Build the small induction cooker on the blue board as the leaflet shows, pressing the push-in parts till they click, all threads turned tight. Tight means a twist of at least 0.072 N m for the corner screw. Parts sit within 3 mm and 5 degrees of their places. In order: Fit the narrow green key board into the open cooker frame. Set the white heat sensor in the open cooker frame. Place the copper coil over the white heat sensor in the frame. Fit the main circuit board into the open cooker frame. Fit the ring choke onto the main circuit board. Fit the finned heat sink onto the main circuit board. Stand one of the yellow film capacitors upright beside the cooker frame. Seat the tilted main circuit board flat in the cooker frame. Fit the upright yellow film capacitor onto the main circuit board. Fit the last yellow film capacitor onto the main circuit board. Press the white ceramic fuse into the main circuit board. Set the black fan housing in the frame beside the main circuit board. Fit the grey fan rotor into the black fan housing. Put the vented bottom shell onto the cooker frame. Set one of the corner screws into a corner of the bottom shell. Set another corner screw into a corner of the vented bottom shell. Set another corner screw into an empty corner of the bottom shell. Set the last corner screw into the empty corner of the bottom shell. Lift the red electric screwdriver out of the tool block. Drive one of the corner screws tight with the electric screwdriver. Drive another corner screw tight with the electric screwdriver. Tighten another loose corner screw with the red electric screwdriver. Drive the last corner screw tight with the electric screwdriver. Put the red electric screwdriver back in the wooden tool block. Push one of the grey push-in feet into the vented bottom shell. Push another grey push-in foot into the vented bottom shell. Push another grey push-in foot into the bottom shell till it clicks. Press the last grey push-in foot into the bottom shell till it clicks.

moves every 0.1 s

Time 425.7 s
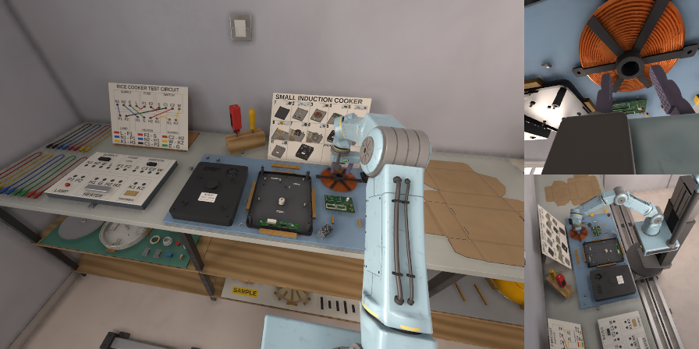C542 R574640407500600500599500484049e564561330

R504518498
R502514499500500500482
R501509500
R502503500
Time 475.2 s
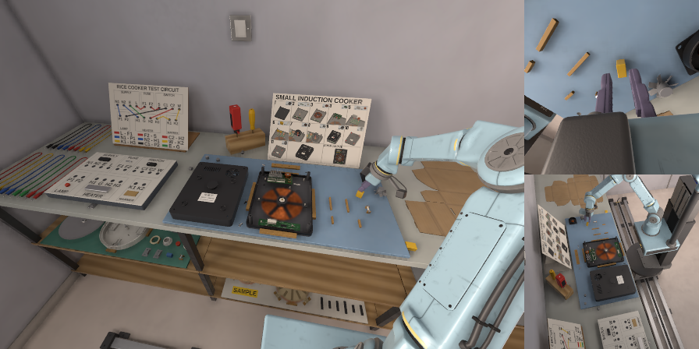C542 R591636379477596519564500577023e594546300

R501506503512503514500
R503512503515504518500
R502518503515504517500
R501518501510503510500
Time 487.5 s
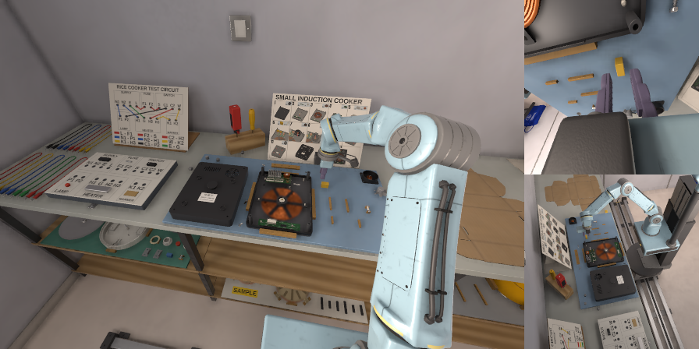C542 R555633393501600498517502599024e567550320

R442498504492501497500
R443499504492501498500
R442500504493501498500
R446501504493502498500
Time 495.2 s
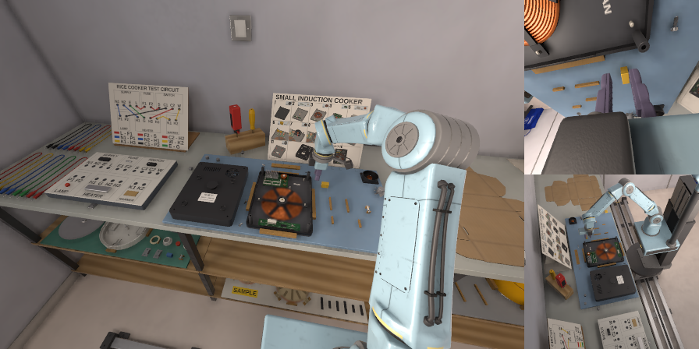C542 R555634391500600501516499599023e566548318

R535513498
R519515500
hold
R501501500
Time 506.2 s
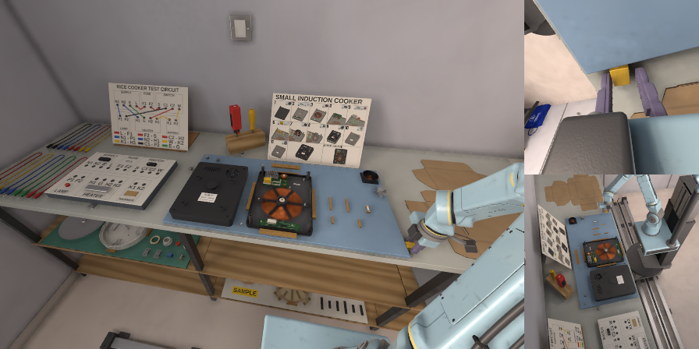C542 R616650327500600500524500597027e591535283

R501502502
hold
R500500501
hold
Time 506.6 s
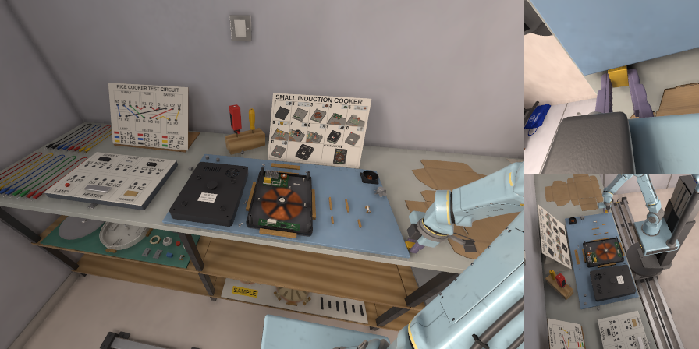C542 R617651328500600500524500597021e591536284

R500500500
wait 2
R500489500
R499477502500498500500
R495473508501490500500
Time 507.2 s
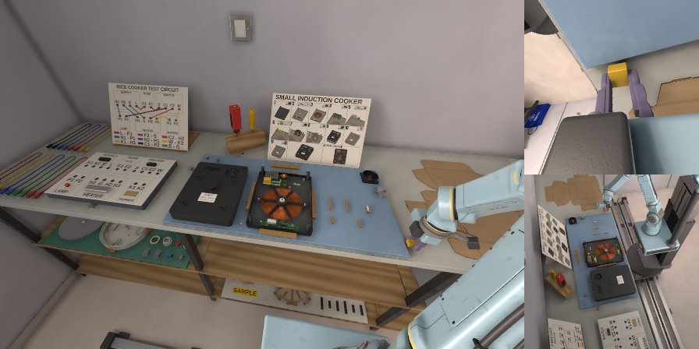C542 R616646328500600500523500597021e589534281

R491478515501481500500
R488487520500475500500
R487498522500473500500
R489510519500477500500
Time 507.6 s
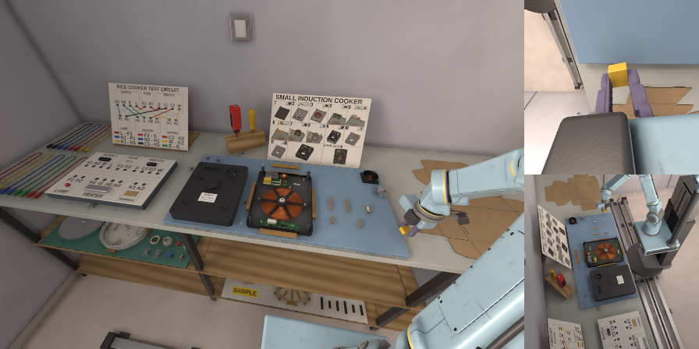C542 R612640336501600500488500599021e587533281

R492517514500483500500
R496519508500491500500
R499515503501497500500
R500508500
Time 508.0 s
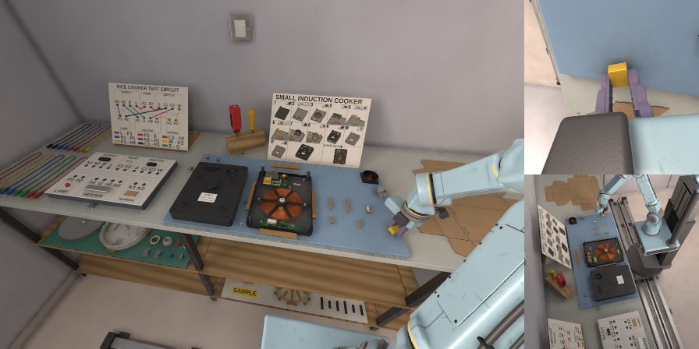C542 R609647340500600501472499596021e591537286

hold
hold
R500500500
R500500500500500500510
R500500500500500500507
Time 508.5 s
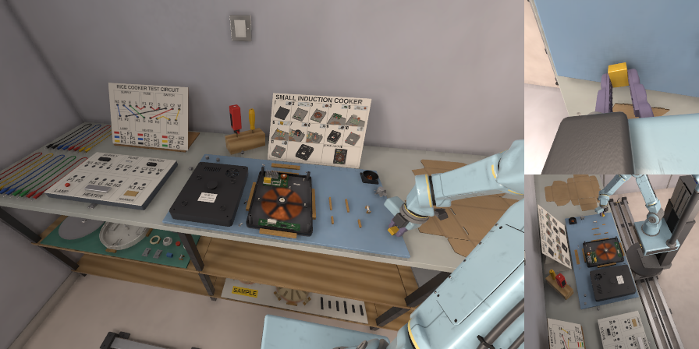C542 R609647340500600501472499596022e591537286

hold
hold
hold
R500500499
R500499498
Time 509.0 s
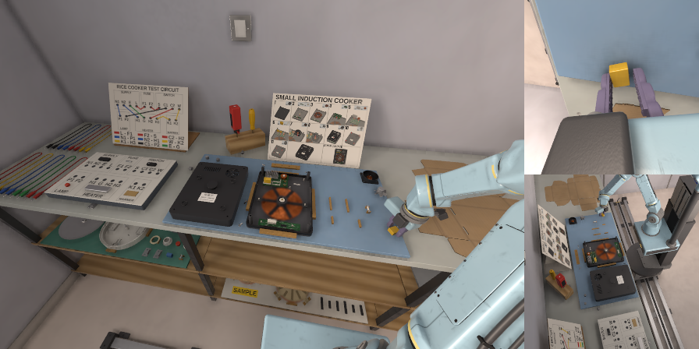C542 R609647340500600501472499596028e591537286

R500492498
R500485500500502500500
R499485500500509498500
R498490500500517495509
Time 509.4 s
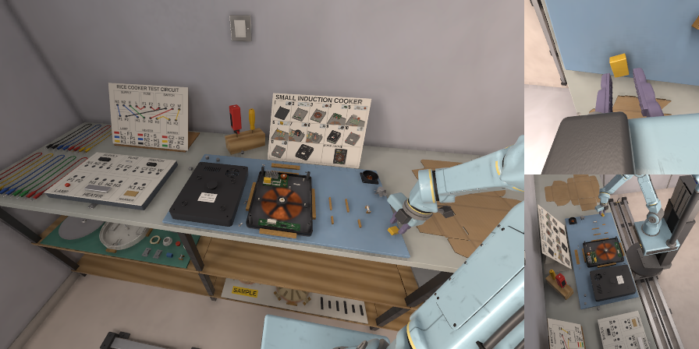C542 R609642339503600501482499598028e588534284

R496494501500525493500
R495497502500531491500
R494498501499533490500
R494498501498533490500
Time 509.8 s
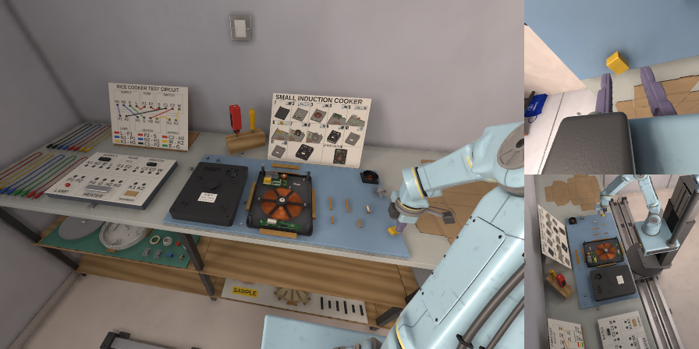C542 R607641340515599496528500596037e579532288

R495499501497533491500
R495499501495533492500
R495499501494534492500
R494499502493533493500
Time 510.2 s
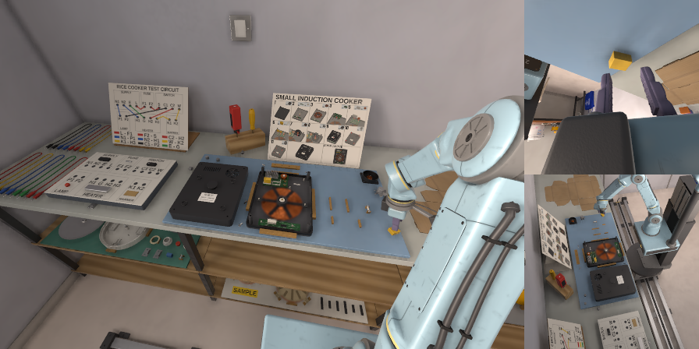C542 R605640340521596479571500570037e573534295

R494499502493533494500
R495500501493532495500
R496500500493526496500
R497500501494519498500
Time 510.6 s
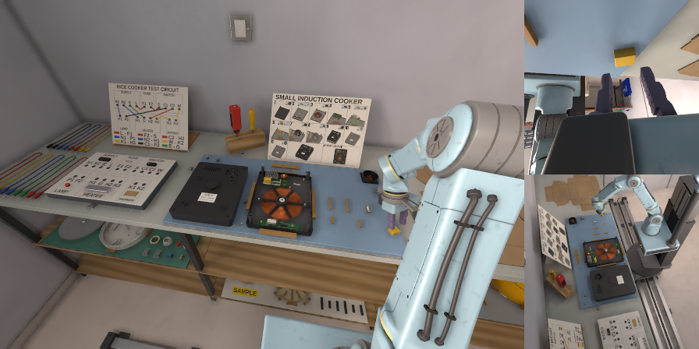C542 R602640341514591462594499533037e571538304

R498500501497510499500
hold
hold
hold
R501501500490499497500
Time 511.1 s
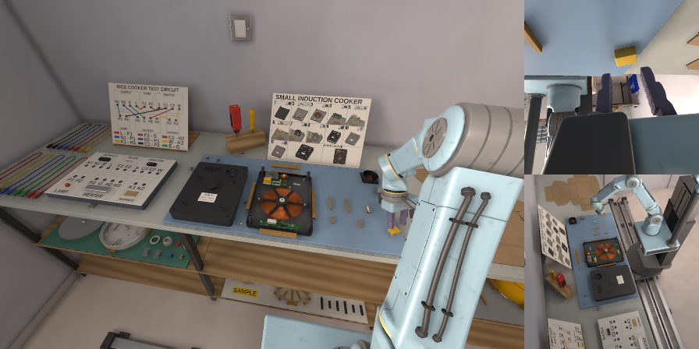C542 R602640341512591460596499527037e571540306

R502503501479497494500
R502507503471496492500
R503509501470496491500
R502513501478497493500
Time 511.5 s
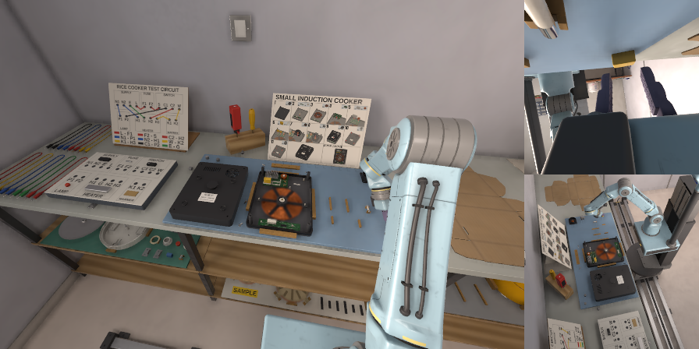C542 R603643341523567430595500532037e568552322

R502514500489498496463
R502509500
R502504501
hold
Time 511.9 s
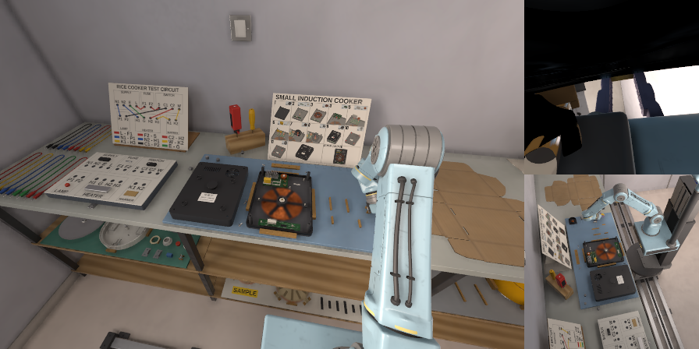C542 R604647341527559424594500534028e568558328

hold
hold
R500494501505500502500
R500489501511500504500
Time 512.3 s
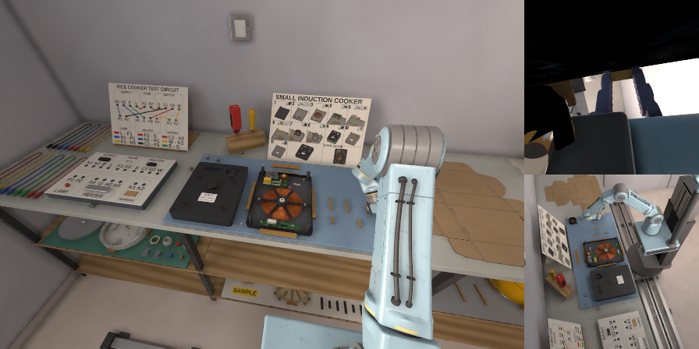C542 R604646341526562426594500534027e568557326

R501490501519500507500
R501495503525500509500
R501497503529500510500
R500497503531501511500
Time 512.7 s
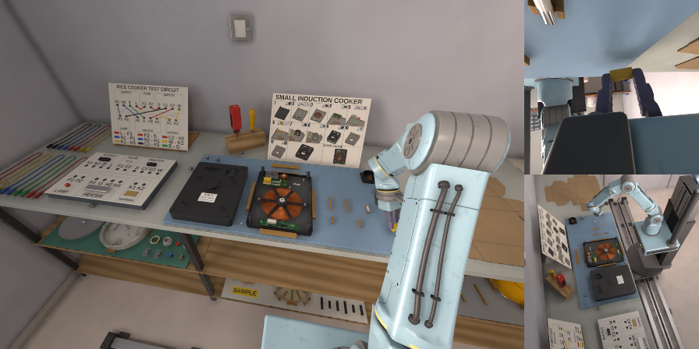C542 R605643343517586452594500534027e572544312

R500498503532501512500
R501499503532500511500
R501500503530500511500
R501499503528501510500
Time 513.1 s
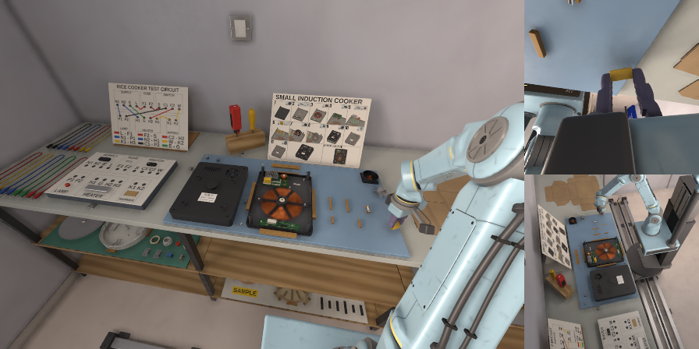C542 R605642344501600496594500534027e578535293

R500500503525500509500
R500500502522500508500e520496474
R501501502520500508500e521499477
R501502502519500507500
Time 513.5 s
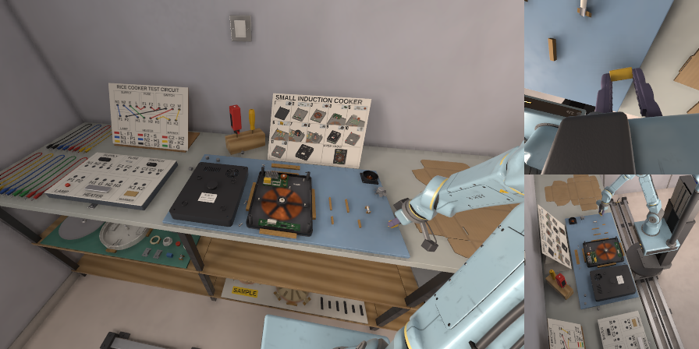C542 R605642345489595530594500534027e587533281

R501502501518500506500e531506475
R501502501517500506500e534510475
R500505502514500506500
R500508501510500504500
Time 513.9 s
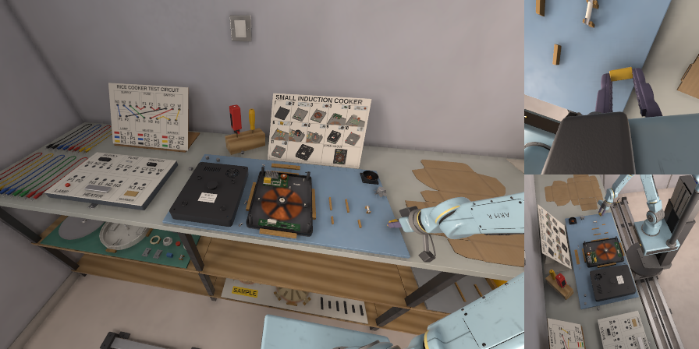C542 R605643346482584552594500533027e601537271

R500508501506500502500
hold
hold
R500501500500500501510
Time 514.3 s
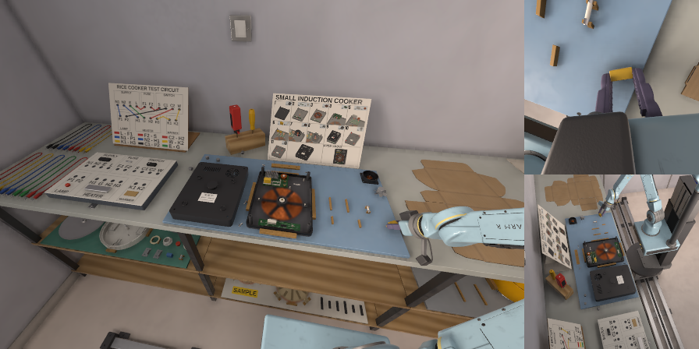C542 R606645346481581556594499533027e608541266

R500500500500500501507
R499500500
R497498500
R498490499
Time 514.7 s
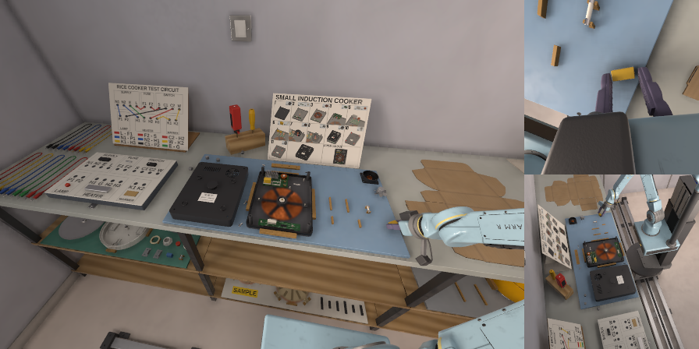C542 R605645346480580556594500533034e608540266

R499482500499501500500
R500483501497507499500
R501489502495513498500
R501495502493516499500
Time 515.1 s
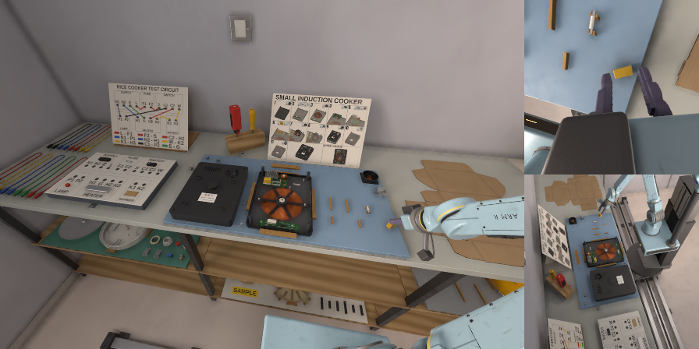C542 R605638346487583554597500523034e596533268

R501498502492518499500
R501499502492518499489e470492517
R501500502493517499500
R502501502494516500500
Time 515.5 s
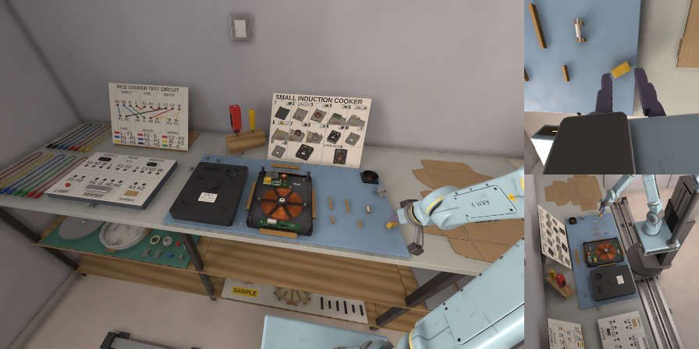C542 R606638347501589546600500497024e583530276

R500500502494515500500e476497517
R501500501493516501500
R501500502493517502500e478500517
R500500502493519502500e481501516
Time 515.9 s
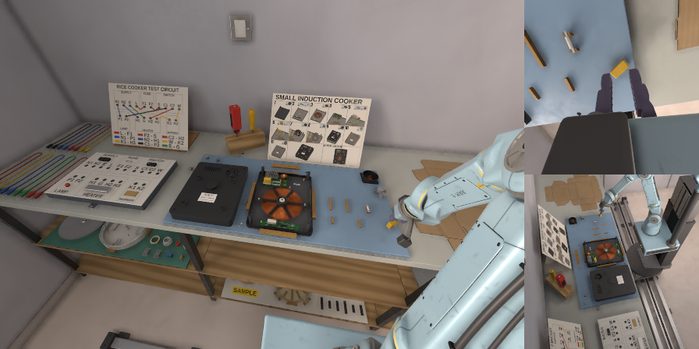C542 R606638348509593536596501473023e573529283

R501501501492521502500
R501501503491524504500e482505521
R502501503490527506500
R503501503490529507500
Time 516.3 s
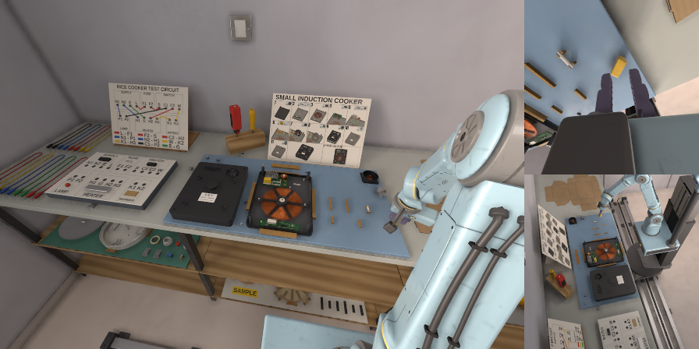C542 R606638349513597520580501440023e565531292

R501501504491529508500
R501502504492529509500
R501502503494527509500
R501501503496522508500
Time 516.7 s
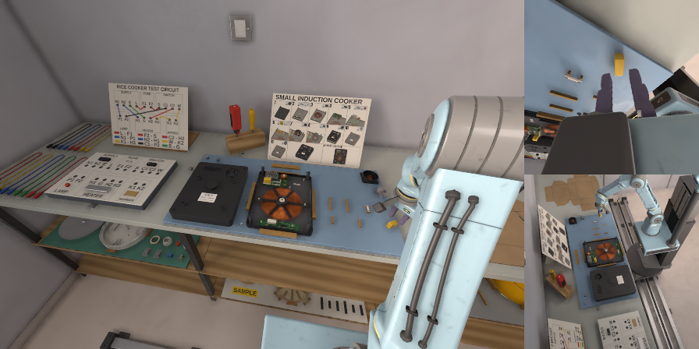C542 R607639350505600504547501412023e564535301

R501500502497516506500
R501500501498508503500
hold
hold
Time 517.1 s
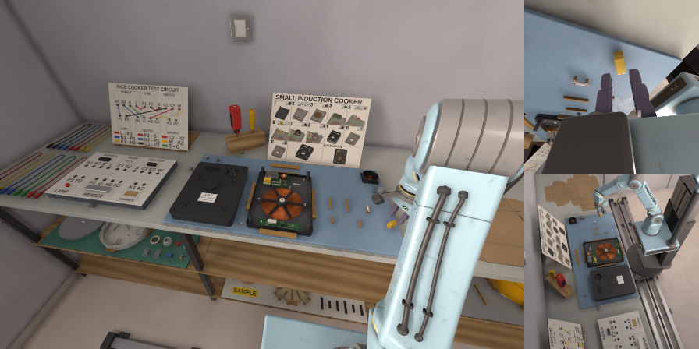C542 R607639351500600500533500406023e564537303

R501509498501503500500
R502517497501506500500
R502518498
R501514499500501500477
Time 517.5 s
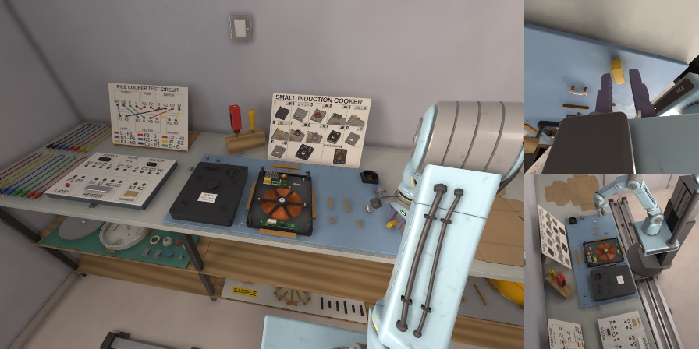C542 R608644350500600501528501404023e566539306

R501508499
R501502498
R500500498
hold
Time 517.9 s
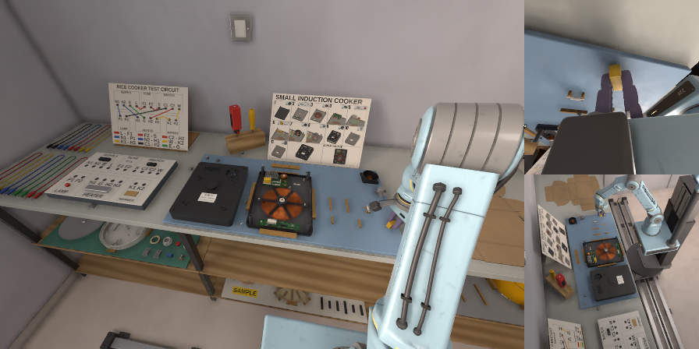C542 R608646349500600501528501404013e566539307

hold
R497484502500501500500
R491471505
R472475514500504500500
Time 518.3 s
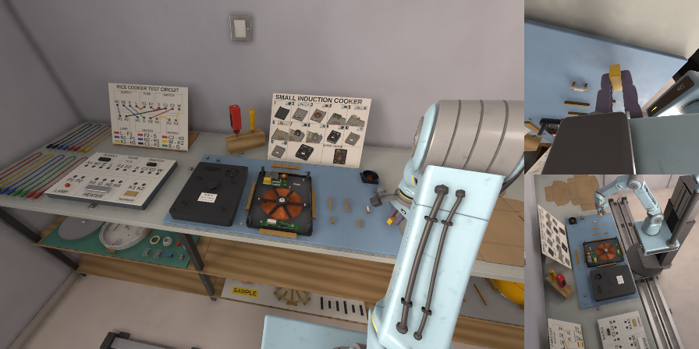C542 R606640350500600501527501404013e564537304

R454487524499507500500
R444495529499507500500
R444499528500507500500
R444500529500508500500
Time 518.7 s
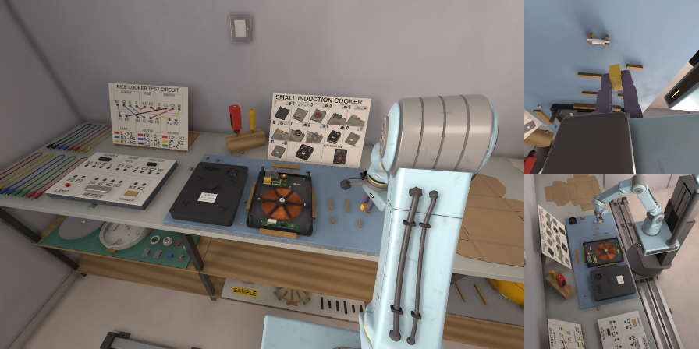C542 R584636362500600500517500401013e551536305

R443500529500508500500
R443500529500508500500
R444500529501507500500
R444500529501507500500
